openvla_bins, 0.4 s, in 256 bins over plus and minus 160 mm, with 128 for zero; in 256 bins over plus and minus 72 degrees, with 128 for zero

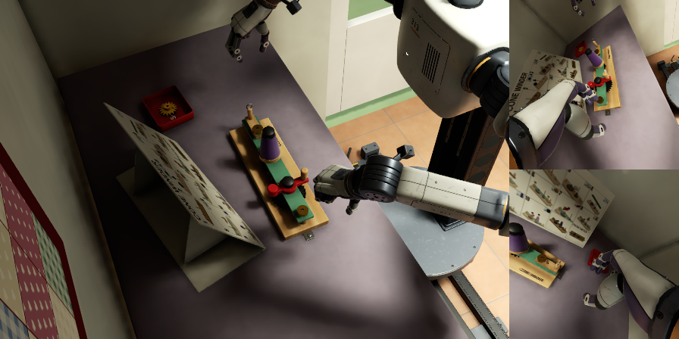R -10 -304 1531, 6 61 79, -92 34 -19, 50, tips 15 14 124, 24 79 125, 7 79 125, -10 40 66, -22 39 60. L 182 67 1290, 6 60 80, 68 56 -47, 50, tips 15 -14 124, 23 -79 126, 6 -79 126, -10 -40 66, -21 -39 59. Base. Camera 1252, -6 -60 -80

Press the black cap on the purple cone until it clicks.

124 116 139 128 128 128 131 128 128 128 128 128 128 128 128 128 128 128 128 128 128 128 128 128 128 128 128 128 133 128 128 128 128 128 128 128 128 128 128 128 128 128 128 128 128 128 128
